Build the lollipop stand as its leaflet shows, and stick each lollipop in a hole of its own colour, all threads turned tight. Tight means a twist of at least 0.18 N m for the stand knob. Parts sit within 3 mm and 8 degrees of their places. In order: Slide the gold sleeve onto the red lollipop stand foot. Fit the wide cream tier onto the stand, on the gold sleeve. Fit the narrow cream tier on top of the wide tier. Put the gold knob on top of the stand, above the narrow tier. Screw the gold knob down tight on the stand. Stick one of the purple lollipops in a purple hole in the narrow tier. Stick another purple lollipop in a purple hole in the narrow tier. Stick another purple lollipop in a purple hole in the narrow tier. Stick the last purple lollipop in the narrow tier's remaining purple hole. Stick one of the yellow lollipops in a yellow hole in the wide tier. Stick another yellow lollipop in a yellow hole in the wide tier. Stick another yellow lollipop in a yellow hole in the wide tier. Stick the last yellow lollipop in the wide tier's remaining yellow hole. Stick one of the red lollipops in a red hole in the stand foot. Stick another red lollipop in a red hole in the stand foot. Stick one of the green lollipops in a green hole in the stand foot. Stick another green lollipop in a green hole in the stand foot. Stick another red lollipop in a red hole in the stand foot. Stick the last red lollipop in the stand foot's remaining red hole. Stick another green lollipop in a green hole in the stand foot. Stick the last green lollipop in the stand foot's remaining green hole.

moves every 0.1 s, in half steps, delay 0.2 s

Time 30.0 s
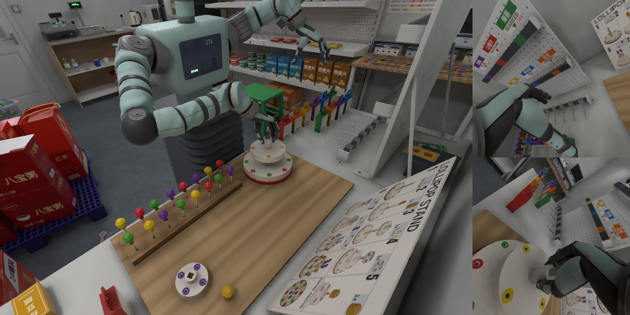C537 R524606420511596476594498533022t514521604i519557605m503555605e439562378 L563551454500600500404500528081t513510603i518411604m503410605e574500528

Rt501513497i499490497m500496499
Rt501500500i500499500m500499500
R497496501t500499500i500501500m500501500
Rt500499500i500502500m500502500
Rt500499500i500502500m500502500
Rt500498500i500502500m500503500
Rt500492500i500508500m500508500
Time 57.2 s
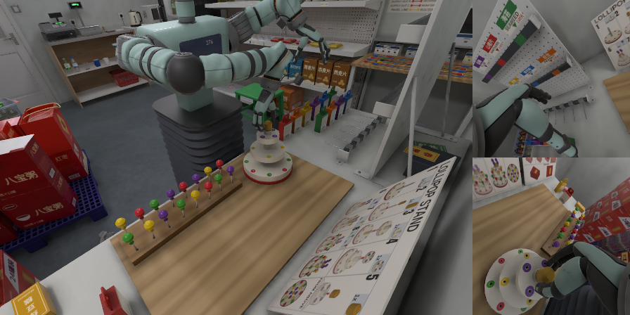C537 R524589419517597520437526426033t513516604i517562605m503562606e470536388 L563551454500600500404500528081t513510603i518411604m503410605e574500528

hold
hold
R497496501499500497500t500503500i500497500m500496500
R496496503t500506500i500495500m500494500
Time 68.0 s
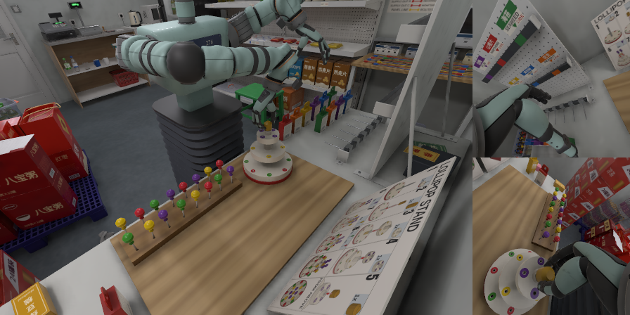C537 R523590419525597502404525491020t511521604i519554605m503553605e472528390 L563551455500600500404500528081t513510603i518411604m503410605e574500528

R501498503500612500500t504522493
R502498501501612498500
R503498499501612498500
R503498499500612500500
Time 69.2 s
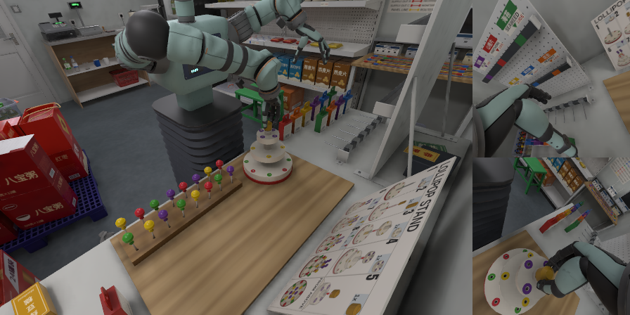C537 R525590420477596487583526550020t513521604i517554606m504553605e458507385 L563551454500600500404500528081t513510603i518411604m503410605e574500528

R495496497500612500500
R495496497500612500500t501520494i500486495m500494497
R495498497499612502500t502522493i500485495m500493497e539462574
R492498498499612502500
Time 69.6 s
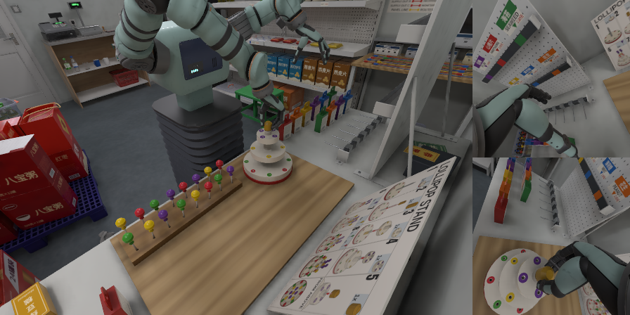C537 R525590419475597506595526480020t513521604i517554606m504553605e465488403 L563551454500600500404500528081t513510603i518411604m503410605e574500528

R492498498499610502500
R492498498499612502500m501492497
R493496501499608502500
R493498501499592502500
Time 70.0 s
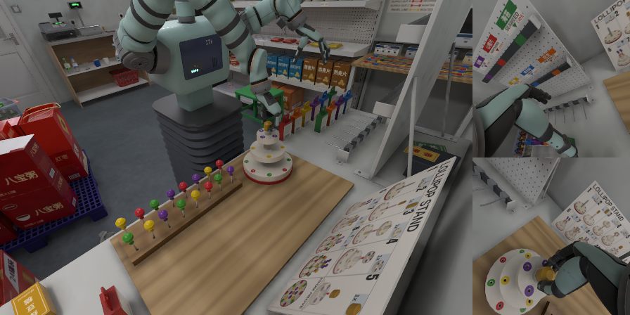C537 R524590419491596525537526411020t511521604i518554605m503553605e473484418 L563551455500600500404500528081t513510603i518411604m503410605e574500528

R495498502499570502500
R496498503501540503500
hold
Rt506522493
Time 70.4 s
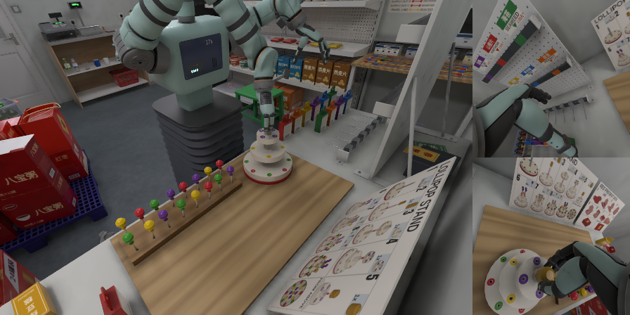C537 R524590419503597525488525404020t510521604i518553605m504553605e477485426 L563551455500600500404500528081t513510603i518411604m503410605e574500528

hold
Rt505517495i499489496m500494497
Rt501506499i499496499m500498499
R499498502501496498500t499500500i500501500m500501500
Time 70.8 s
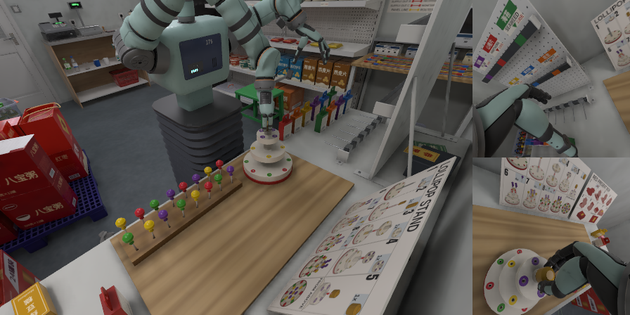C537 R524590419504597525485525404020t511521604i518553605m504553605e478485426 L563551455500600500404500528081t513510603i518411604m503410605e574500528

R497496501501490498500t499499500i500501500m500502500
R497498501502484501500t500498500i500502500m500502500
R499498502502468501500t500498500i500502500m500503500
R499498502500450500500t501495500i500506500m500507500
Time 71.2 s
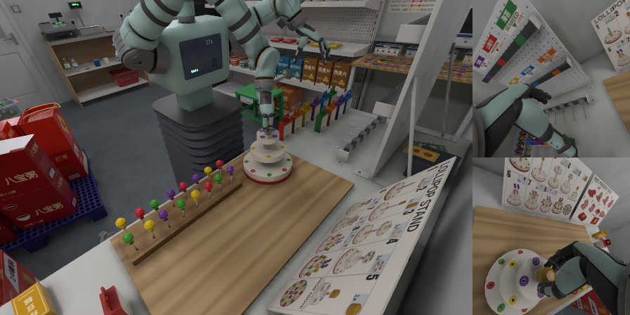C537 R524590419503597526490526404024t510519605i518556606m503555605e477484425 L563551455500600500404500528081t513510603i518411604m503410605e574500528

R499498502500424500500t501496500i500507500m500507500
R499496502500404500500t502499500
R499496502501396498500i500502500m500502500
R501496503501394498500e465520426
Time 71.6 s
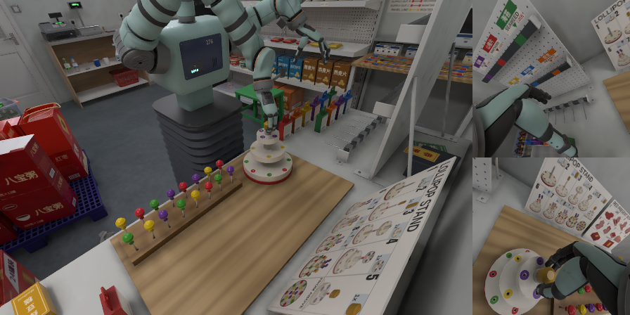C537 R524590419487597523544526414035t511515605i518563606m503562605e473484417 L563551455500600500404500528081t513510603i518411604m503410605e574500528

R501498503500394500500t501501500
R498498504500394500500
R498496504503394499500i499499500
R498496504503394499500
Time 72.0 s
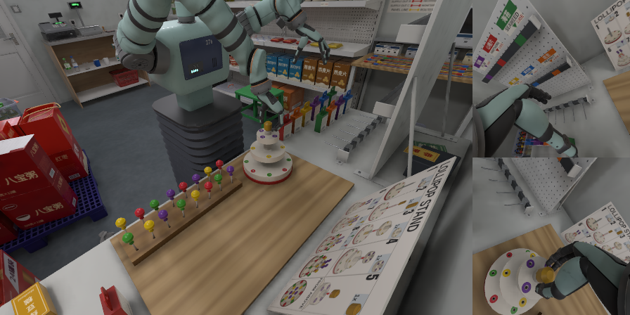C537 R524590419475596509590526465034t512516605i518563606m503562605e465490400 L563551454500600500404500528081t513510603i518411604m503410605e574500528

R495498504501394498500
R495498504501394498500
R495498504502394501500
R494498503502392501500
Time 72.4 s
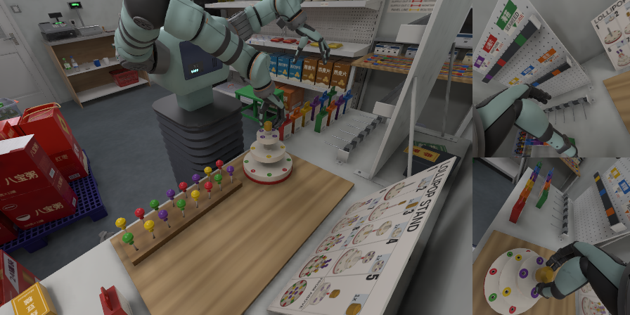C537 R524590419478597486582526550033t513516605i517562606m503562605e457507385 L563551454500600500404500528081t513510603i518411604m503410605e574500528

R493498505500392500500e519562495
R494498503500394500500e528548507
R494498503500394500500
R495498502500394500500
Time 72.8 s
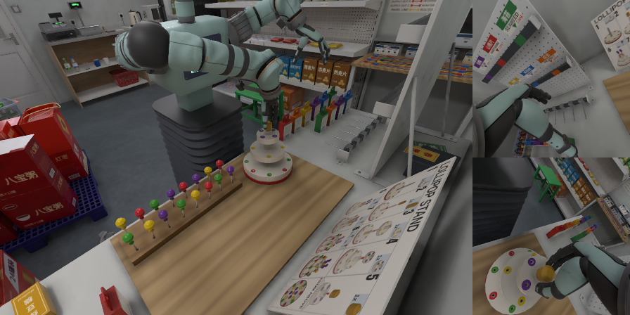C537 R524590419493597475528526592033t513516605i517562606m503562605e460521382 L563551454500600500404500528081t513510603i518411604m503410605e574500528

R493498501499392502500e541522525
R493498501497392501500
R494498499498394499500
R495496497498394499500e530506524
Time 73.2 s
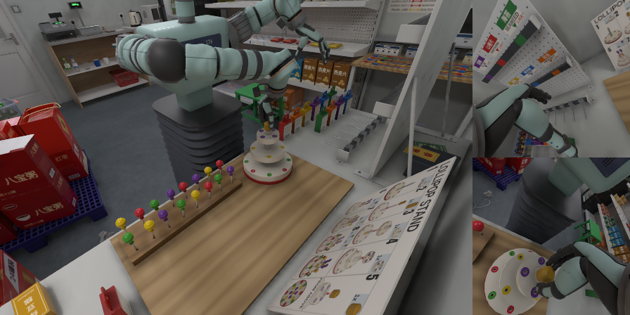C537 R524590420515597480443525578033t513516605i517562606m503562605e467527386 L563551454500600500404500528081t513510603i518411604m503410605e574500528

R495498497497394501500
R495498497497394501500
R497498496498392499500
R498498495498392499500
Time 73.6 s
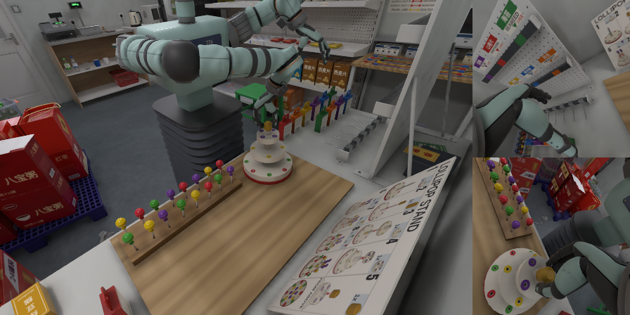C537 R524590419525597496406525521033t513516605i517562606m503562605e472529390 L563551455500600500404500528081t513510603i518411604m503410605e574500528

R498498495496394498500
R499496497498398499500
R498496499498412499500
R498498499498434499500
